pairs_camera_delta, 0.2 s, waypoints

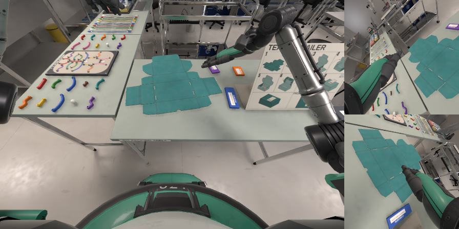R 206 -159 487, 10 65 75, -59 -57 57, 28, tips 55 104 74, 26 141 101, 5 153 102, -17 144 97, -39 120 89. L -205 -276 370, -1 58 82, -6 82 -58, 28, tips 55 -104 75, 26 -140 101, 5 -153 102, -17 -145 98, -40 -120 88. Base. Head 0 50. Camera 1281, 0 -54 -84

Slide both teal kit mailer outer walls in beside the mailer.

R: position x=+3 y=+10 z=+35 rotation rx=+0.2 ry=+0.0 rz=+0.0 grip=+1 thumb thumb_x=+0 thumb_y=+0 thumb_z=+0 index index_x=+0 index_y=+3 index_z=-4 middle middle_x=+0 middle_y=+0 middle_z=+0 ring ring_x=+0 ring_y=+0 ring_z=+1 little little_x=+0 little_y=+1 little_z=-2 | L: position x=-1 y=+37 z=+40 rotation rx=-1.5 ry=+1.2 rz=+2.3 grip=-1 thumb thumb_x=+0 thumb_y=+0 thumb_z=+0 index index_x=+1 index_y=-2 index_z=-3 middle middle_x=+0 middle_y=+0 middle_z=+0 ring ring_x=+0 ring_y=+0 ring_z=+0 little little_x=-1 little_y=-2 little_z=-3 | base forward=+0 left=+0 turn_left=+0.0
